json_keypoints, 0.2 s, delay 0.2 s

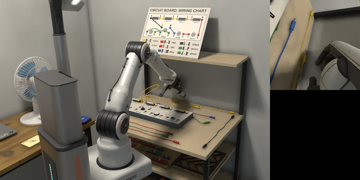R 811 320 809, 70 -19 -69, 27 96 0, 24, tips 24 35 155, 24 98 156, 9 62 105, -14 57 94, -30 55 84. Camera -537 -967 1519, 56 75 -34, 79 -61 -5
{"arm": {"points": [727.8, 343.0, 891.7, 805.6, 298.6, 808.9, 817.3, 341.0, 808.8], "thumb": [23.7, 34.7, 154.5], "index": [23.7, 98.4, 156.3], "middle": [8.8, 61.7, 105.4], "ring": [-13.8, 56.9, 93.8], "little": [-30.1, 55.3, 84.3]}}

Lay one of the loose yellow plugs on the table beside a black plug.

{"arm": {"points": [723.6, 368.4, 872.9, 803.3, 332.7, 787.8, 810.6, 376.3, 787.7], "thumb": [23.0, 34.7, 154.5], "index": [23.4, 98.8, 156.3], "middle": [8.6, 62.2, 105.0], "ring": [-13.8, 56.9, 93.7], "little": [-30.6, 55.5, 84.2]}}
